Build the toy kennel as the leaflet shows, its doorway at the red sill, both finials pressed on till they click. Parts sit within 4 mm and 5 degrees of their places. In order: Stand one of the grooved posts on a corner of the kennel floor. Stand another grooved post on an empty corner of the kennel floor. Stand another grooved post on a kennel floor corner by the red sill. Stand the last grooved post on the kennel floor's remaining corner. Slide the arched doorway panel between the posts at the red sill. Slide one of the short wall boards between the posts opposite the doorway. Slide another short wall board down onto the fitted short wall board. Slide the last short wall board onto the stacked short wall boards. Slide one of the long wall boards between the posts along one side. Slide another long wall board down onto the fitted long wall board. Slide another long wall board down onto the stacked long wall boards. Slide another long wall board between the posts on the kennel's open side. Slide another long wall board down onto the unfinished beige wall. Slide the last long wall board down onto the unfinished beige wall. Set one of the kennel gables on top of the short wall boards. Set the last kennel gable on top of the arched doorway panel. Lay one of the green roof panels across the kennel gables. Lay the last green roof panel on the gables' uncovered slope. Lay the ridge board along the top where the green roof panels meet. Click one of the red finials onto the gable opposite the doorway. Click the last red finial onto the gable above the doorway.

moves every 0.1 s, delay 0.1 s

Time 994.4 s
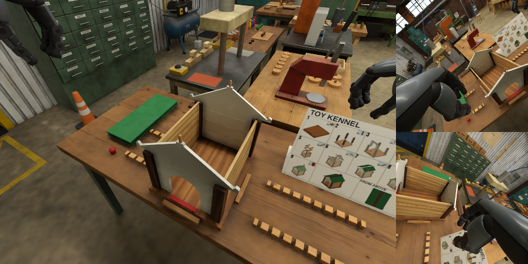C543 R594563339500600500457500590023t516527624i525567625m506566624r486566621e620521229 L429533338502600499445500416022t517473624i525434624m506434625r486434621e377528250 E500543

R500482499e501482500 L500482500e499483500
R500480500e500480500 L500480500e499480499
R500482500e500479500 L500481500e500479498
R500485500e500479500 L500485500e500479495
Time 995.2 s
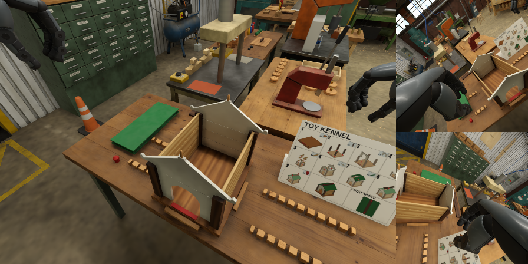C543 R594565339500600500457500590023t516527624i525567625m506566624r486566621e620522229 L429535338502600499445500416022t517473624i525434624m506434625r486434621e377529249 E500543

hold
hold
L500499499
B500500506
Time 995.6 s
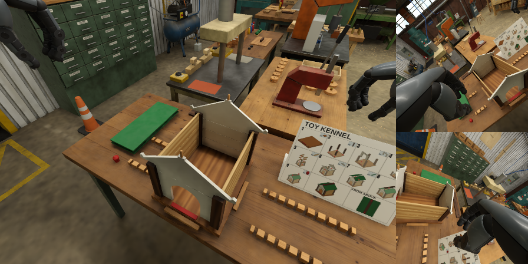C543 R594565339500600500457500590023t516527624i525567625m506566624r486566621e620522229 L429535338502600499445500416022t517473624i525434624m506434625r486434621e377528249 E500543

B500500516
B500500529
R498500500 L498500500501499500500 B500500541
B500500551
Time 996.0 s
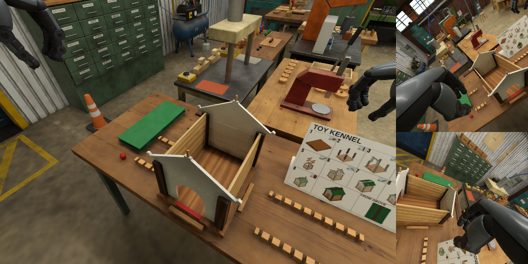C543 R594565339500600500457500590023t516527624i525567625m506566624r486566621e619522229 L429535338502600499446500416022t517473624i525434624m506434625r486434621e376528248 E500543

R497499500 L497500499500500500500 B500500559
B500500566
B500500572
R500500500 L500499499 B500500576
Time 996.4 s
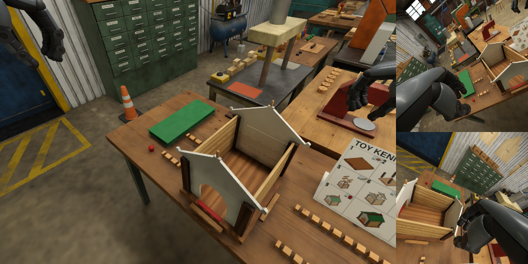C543 R594565339500600500457500590023t516527624i525567625m506566624r486566621e620522229 L429535338502600499446500416022t517473624i525434624m506434625r486434621e377528248 E500543

B500500579
R499499500 L499500499 B500500580
B500500579
B500500576
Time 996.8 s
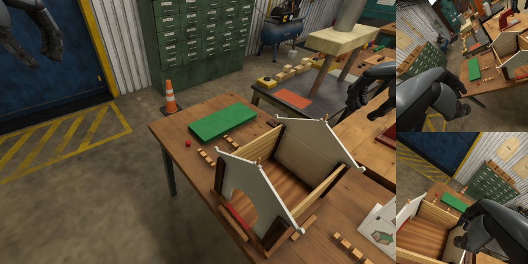C543 R594565339500600500457500590023t516527624i525567625m506566624r486566621e620522230 L429535338502600499446500416022t517473624i525434624m506434625r486434621e377528248 E500543

B500500572
B500500566
L501499500 B500500557
R501500499 B500500547
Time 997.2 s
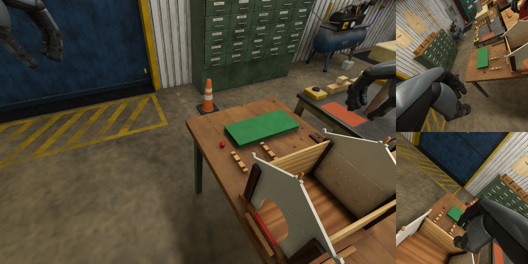C543 R594565339500600500457500590023t516527624i525567625m506566624r486566621e620523230 L429535338502600499446500416022t517473624i525434624m506434625r486434621e377528248 E500543

B500500537
R502500499 L502500500 B500500527
B500500516
R502500499 L502499500 B501500505
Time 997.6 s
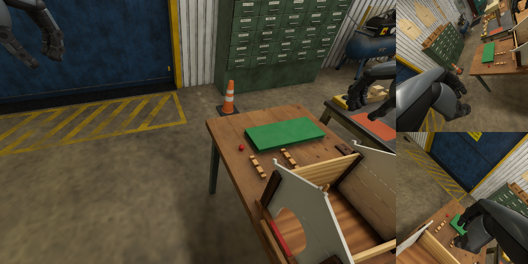C543 R594565339500600500457500590023t516527624i525567625m506566624r486566621e620522229 L429535338502600499446500416022t517473624i525434624m506434625r486434621e377528248 E500543

L502499500 B506500499
B513500498
B521500499
R500502505 B529500500
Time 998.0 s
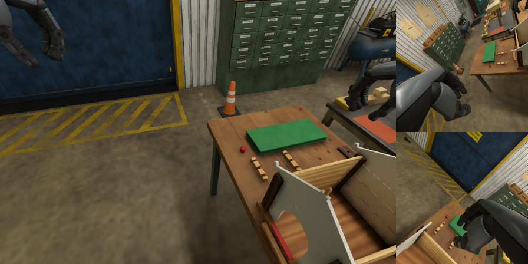C542 R594565339500600501457499590023t516527624i525567625m506566624r486566621e620522231 L429534338502600500446501416022t517473624i525434624m506434625r486434621e377528250 E500543

B536500501
L499502505 B542500501
B549500501
B554500501
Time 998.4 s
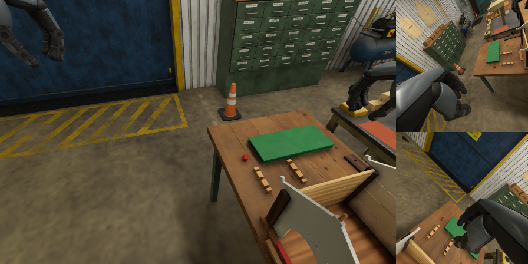C543 R594565339500600501457500590023t516527624i525567625m506566624r486566621e620522230 L429535338502600499446500416022t517473624i525434624m506434625r486434621e377528249 E500543

B559500501
B563500501
B566500501
B569500501
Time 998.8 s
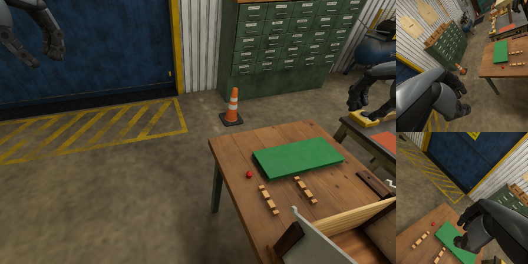C543 R594565339500600500457500590023t516527624i525567625m506566624r486566621e620522230 L429535338502600499446500416022t517473624i525434624m506434625r486434621e377528249 E500543

B570500501
B570500501
B570500501
B569500501
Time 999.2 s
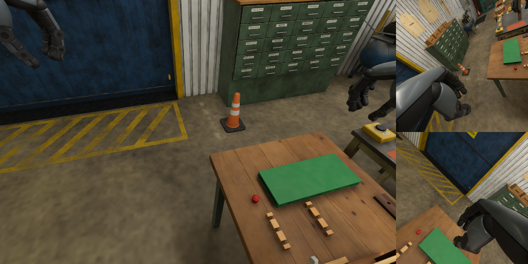C543 R594565339500600500457500590023t516527624i525567625m506566624r486566621e620522229 L429535338502600499446500416022t517473624i525434624m506434625r486434621e377528249 E500543

B567500501
B564500501
B560500501
B556500501
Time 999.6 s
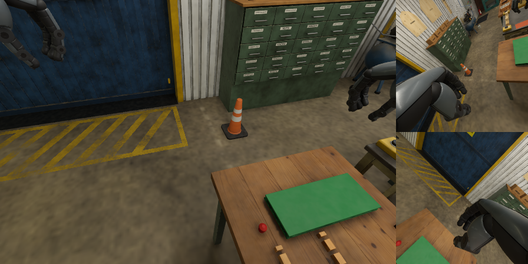C543 R594565338500600500457500590023t516527624i525567625m506566624r486566621e620522229 L429535338502600499446500416022t517473624i525434624m506434625r486434621e377528248 E500543

B551500500
B544500500
B538500500
B531500500
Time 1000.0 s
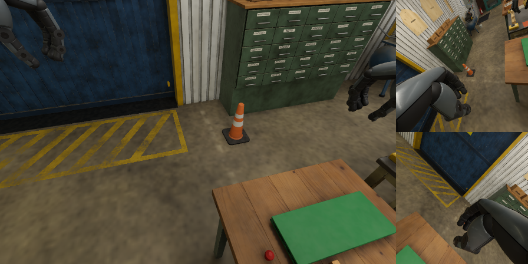C543 R594565338500600500457500590023t516527624i525567625m506566624r486566621e620522228 L429535338502600499446500416022t517473624i525434624m506434625r486434621e377528248 E500543

B524500500
B516500500
B508500500
B502500498
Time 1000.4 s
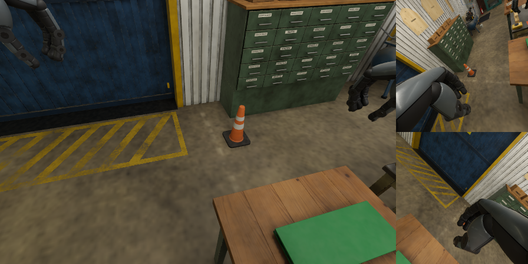C543 R594565338500600500457500590023t516527624i525567625m506566624r486566621e620522228 L429535338502600499446500416022t517473624i525434624m506434625r486434621e377528248 E500543

B499500491
B499500481
R501500499 B500500469
R502501501 L502500502 B500500460
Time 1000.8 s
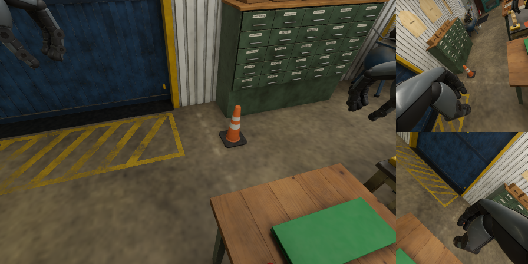C543 R594565339500600501457500590023t516527624i525567625m506566624r486566621e620522230 L429535338502600499446501416022t517473624i525434624m506434625r486434621e377528249 E500543

L503501503 B500500453
R502500500 B500500446
B500500440
L501499498 B500500433
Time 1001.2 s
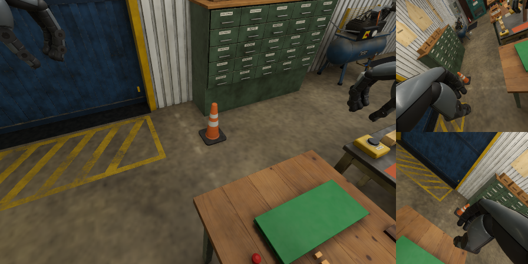C543 R595565338500600500457500590023t516527624i525567625m506566624r486566621e620522228 L430535338502600499446500416022t517473624i525434624m506434625r486434621e377528249 E500543

B500500428
R501500500 L501500500500501500500 B500500423
R501501500 L501500501 B500500421
B500500418
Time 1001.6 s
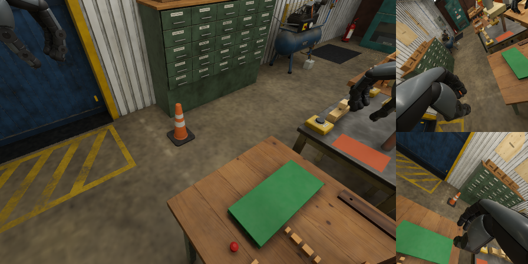C543 R595565338500600500457500591023t516527624i525567625m506566624r486566621e620522229 L430535338502600499445500417022t517473624i525434624m506434625r486434621e377529249 E500543

B500500417
B500500417
B500500419
B500500420
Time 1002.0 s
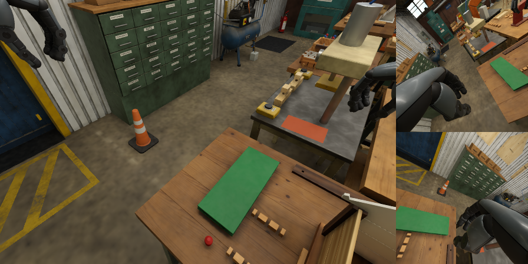C543 R595565338500600500457500590023t516527624i525567625m506566624r486566621e620522229 L430535338502600499445500417022t517473624i525434624m506434625r486434621e377529250 E500543

B500500424
B500500429
B500500436
B500500442
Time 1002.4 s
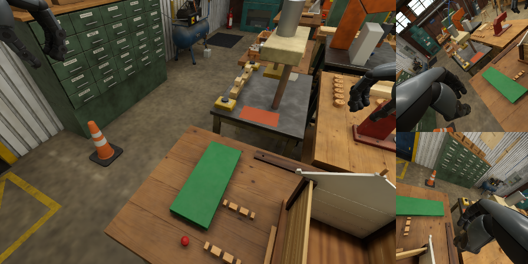C543 R595565338500600500457500590023t516527624i525567625m506566624r486566621e619522228 L430535338502600499445500417022t517473624i525434624m506434625r486434621e377529249 E500543

R499499500 L499500499 B500500449
L498500499 B500500457
B500500466
B500500475
